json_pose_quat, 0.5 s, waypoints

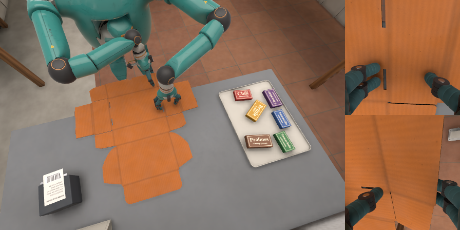R 323 111 32, 26 16 -95, -97 4 -25, 67, tips 0 -37 146, 12 45 147, -12 49 146. L 486 157 19, 0 -1 -100, 0 100 -1, 63, tips 0 41 145, 12 -40 147, -12 -40 147. Base. Camera 862 90 753, -39 9 -92, 26 96 -1
{"right": {"position": [0.323, 0.111, 0.032], "rotation": [0.151, -0.692, 0.706, -0.032], "gripper": 0.067, "thumb": [0.000, -0.037, 0.146], "index": [0.012, 0.045, 0.147], "middle": [-0.012, 0.049, 0.146]}, "left": {"position": [0.486, 0.157, 0.019], "rotation": [0.002, 0.002, 1.000, -0.005], "gripper": 0.063, "thumb": [0.000, 0.041, 0.145], "index": [0.012, -0.040, 0.147], "middle": [-0.012, -0.040, 0.147]}, "base": [0.000, 0.000, 0.000]}

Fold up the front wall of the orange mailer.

{"right": {"position": [0.405, 0.111, 0.092], "rotation": [0.208, -0.677, 0.700, -0.092], "gripper": 0.011, "thumb": [0.000, -0.005, 0.135], "index": [0.012, 0.016, 0.141], "middle": [-0.012, 0.020, 0.142]}, "left": {"position": [0.485, 0.159, 0.008], "rotation": [-0.003, 0.004, 1.000, -0.004], "gripper": 0.067, "thumb": [0.000, 0.042, 0.146], "index": [0.012, -0.042, 0.147], "middle": [-0.012, -0.043, 0.147]}}
